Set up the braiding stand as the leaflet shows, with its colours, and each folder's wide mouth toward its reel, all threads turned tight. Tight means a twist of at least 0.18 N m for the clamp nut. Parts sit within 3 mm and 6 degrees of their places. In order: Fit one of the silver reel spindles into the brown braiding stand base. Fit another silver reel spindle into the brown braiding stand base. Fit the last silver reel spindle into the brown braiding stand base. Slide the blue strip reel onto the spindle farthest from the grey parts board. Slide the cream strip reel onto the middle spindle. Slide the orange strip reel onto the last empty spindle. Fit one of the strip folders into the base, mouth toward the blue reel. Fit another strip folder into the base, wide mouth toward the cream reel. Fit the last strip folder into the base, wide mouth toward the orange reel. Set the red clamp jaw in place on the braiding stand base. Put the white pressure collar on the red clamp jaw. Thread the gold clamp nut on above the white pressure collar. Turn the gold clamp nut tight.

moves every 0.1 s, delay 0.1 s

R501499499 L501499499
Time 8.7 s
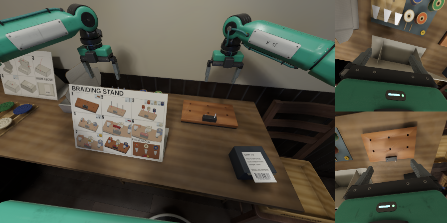C545 R560584382500600500600500490110e617541308 L431577378500600500600500490110e371535307 E506544

R500497499 L501496499
R500491498e498493502 L500490499e502492502
R501483498e498484501 L500483498e502484502
R501476498e498480502 L501477498e503480502
R501474498e497480502 L501474498e503479503
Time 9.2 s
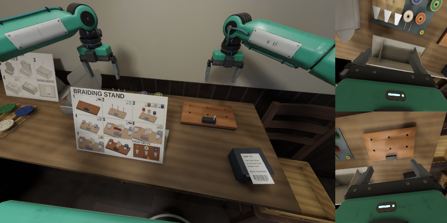C545 R560583382500600500600500490110e617542308 L431577378500600500600500490110e371536307 E506544

R500476499e497479502 L501475499e503478503
R500478499e497480502 L501477499e503479503
R500479499e497481502 L500478499e502480502
R501479499e498481502 L500479498e502481502
R501479499e498481502 L501479498e502480502
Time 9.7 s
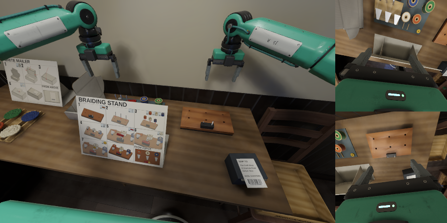C545 R560582382500600500600500490110e616541308 L431575378500600500600500490110e371536307 E506544

R501481498e498481502 L501481498e502480503
R500486498e499484502 L501486499e502482503
L500493499
R501498499
hold
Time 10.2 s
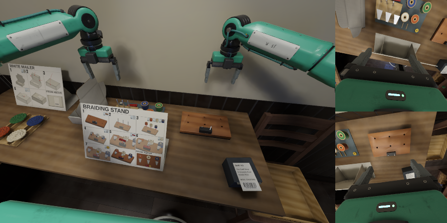C545 R560585382500600500600500490110e617542308 L431578378500600500600500490110e371535307 E506544

hold
hold
L501498498
B502507508
B504521523
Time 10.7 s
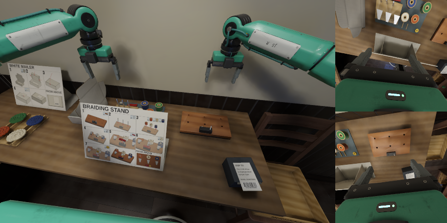C545 R560584382500600500600500490110e617542308 L431578378500600500600500490110e371536307 E506544

R495499500 B506535538
B508546550
B508552557
B508553557
B508547552
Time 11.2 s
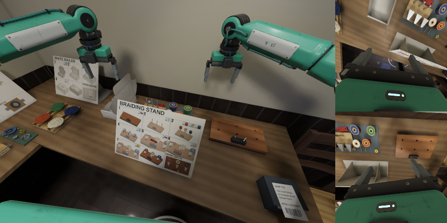C545 R559584381500600499600500491110e622541304 L431578378501600500600499490110e376536307 E506544

B506536541
B504522526
B502510512
B505511513
B512522527
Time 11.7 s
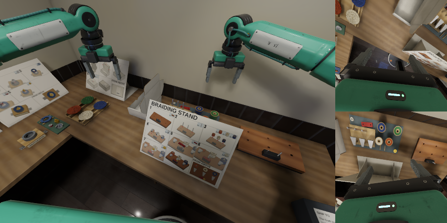C545 R561584381500600500600500490110e619542307 L433578378500600500600500490110e373535307 E506544

B518535542
B521545554
B523549559
B523547557
B519541549
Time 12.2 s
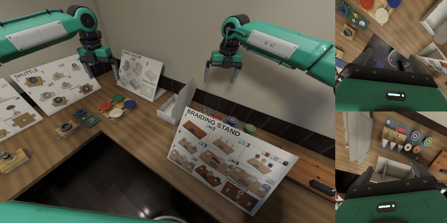C545 R559584381501600499600499491110e622541303 L431579378501600499600499491110e377536306 E506544

B514530537
B508516521
hold
hold
hold
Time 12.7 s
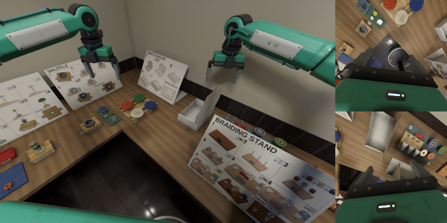C545 R561584381500600500600500490110e618541307 L432578377501600500600499490110e372535306 E506544

hold
hold
hold
hold
hold
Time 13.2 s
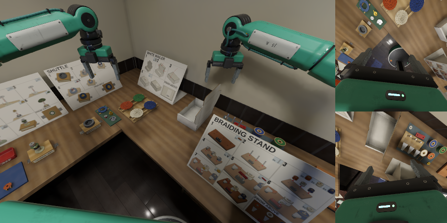C545 R560584382500600500600500490110e617541308 L431578378501600500600499490110e372535307 E506544

R502499498 L502498498 E498500
E484497
E456493
E423488
E392483
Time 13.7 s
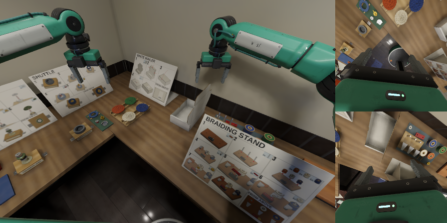C544 R543584387500600500600500501110e607542320 L416578369500600500600500501110e363536292 E500543

E371480
E362478
E368479
E386482
E415486
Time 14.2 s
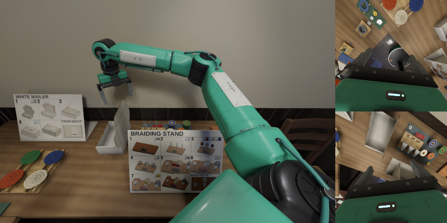C537 R432587376500600500576500565110e524544366 L345581282500600500576500565110e354538189 E460537

E451492
hold
hold
hold
hold
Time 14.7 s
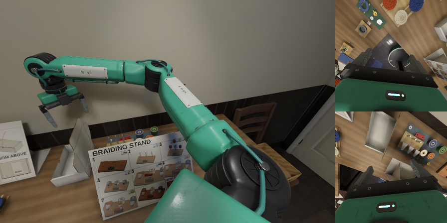C535 R400588357500600500560500580110e492545368 L337581245500600500560500580110e367539156 E447535

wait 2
R509505510500507500500
R517511520500513500460
R522514525500516500460
R523516526500518500460
R522518526500518500460
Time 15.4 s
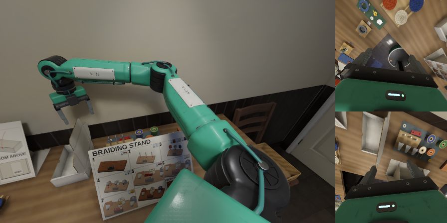C535 R405592364500600500572500570079e498548371 L337581245500600500560500580110e367539156 E447535

R520520524500518500464
R518523522500518500500
R517526520500518500500
R516528518500517500500
R515529517500517501500
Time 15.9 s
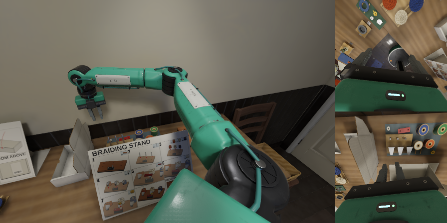C535 R415604377500600500591500540024e509554375 L337581245500600500560500580110e367539156 E447535

R515529516501518501500
R515529517501518500500
R515529517500518500500e508509502
R515530517500518500500
R514530516500518500500
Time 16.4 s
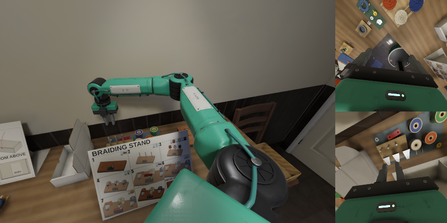C535 R423621387500600500600500507024e516560377 L337581244500600500560500580110e366539156 E447535

R513529515500517500500
R512527513500516500500
R510525510500514500500
R507521506501509501500
R504516503501505501500
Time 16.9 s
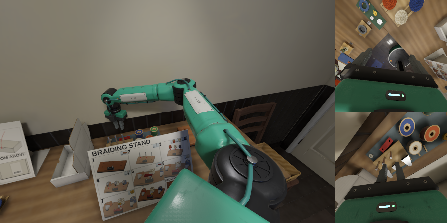C535 R429637395500600500597500476024e520567378 L337581244500600500560500580110e366539156 E447535

R501508501500502500500
R501502499
hold
R501499499
hold
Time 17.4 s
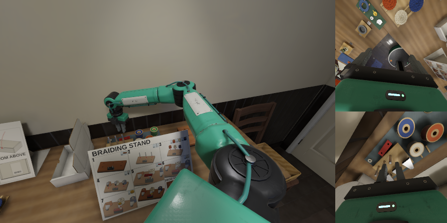C535 R430642396500600500596500471024e520569378 L337581244500600500560500580110e366539156 E447535

hold
R501498498
hold
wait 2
R498503498
R496507497
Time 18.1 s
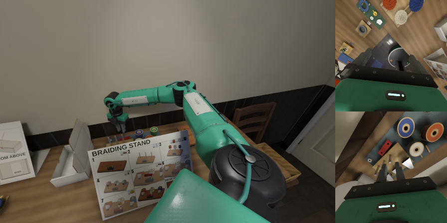C535 R430642395500600500596500471024e520569378 L337581245500600500560500580110e366539156 E447535

R497512498
R499516499
R501518499
R502517499
R501515499
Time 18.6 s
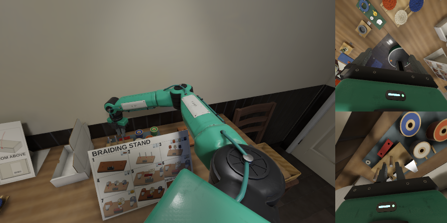C535 R428651395500600500596500472024e518573377 L337581245500600500560500580110e367539156 E447535

R501513499
R501509499
R500504500
R501501500
hold
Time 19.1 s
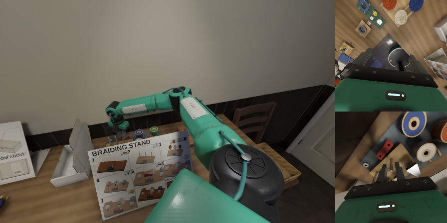C535 R428656395500600500596500472024e517576377 L337581244500600500560500580110e367539156 E447535

R501499499500500501476
hold
hold
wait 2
R501496499
R501492499
